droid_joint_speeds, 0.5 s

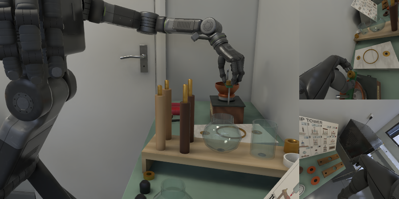R joints 116 102 -96 132 -119 105 -100, 288 -500 349, 0 0 -100, 50 -87 0, 96, tips 15 -12 123, 21 106 124, 4 106 125, -13 107 122, -28 104 102. L joints 73 45 -79 75 94 -49 -28, 587 222 185, 6 1 -100, -64 77 -3, 31, tips 15 -24 124, 24 -70 126, 7 -70 125, -10 -40 66, -22 -40 59. Torso joints 372. Base. Camera 440 -759 377, -15 95 -26, 99 15 -3

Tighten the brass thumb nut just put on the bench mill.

[0.00, 0.00, 0.00, 0.00, 0.00, 0.00, 0.00, 0.00, 0.000, 0.000, 0.000, 0.000, 0.000, 0.000, 0.000, 0.000, 0.000, 0.000, 0.000, 0.000, 0.000, 0.000, 0.000, 0.03, -0.05, -0.12, 0.44, -1.41, -0.39, 2.37, 0.67, 0.000, 0.000, 0.000, 0.000, 0.000, 0.000, 0.000, 0.000, 0.000, 0.000, 0.000, 0.000, 0.000, 0.000, 0.000, 0.000, 0.000, 0.000, 0.000]
